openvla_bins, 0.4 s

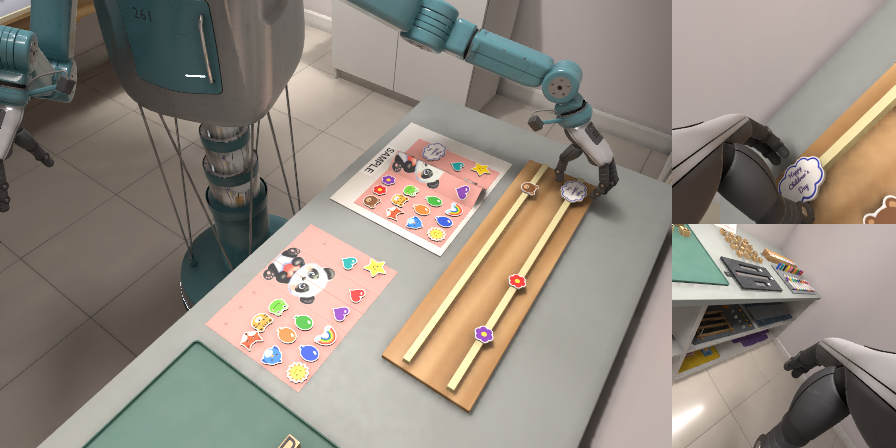R -541 -73 900, 0 68 73, -32 69 -65, 96, tips 15 -12 123, 21 106 124, 4 106 125. L 505 -83 1080, 0 68 73, -77 -46 44, 60, tips 15 -9 124, 21 -84 125, 4 -85 125. Base. Camera 781, 0 -68 -73

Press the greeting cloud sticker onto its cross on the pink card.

128 128 128 128 128 128 255 128 128 128 128 128 128 128 128 128 128 133 135 129 127 128 160 128 128 128 128 128 128 128 128 128 128 128 128
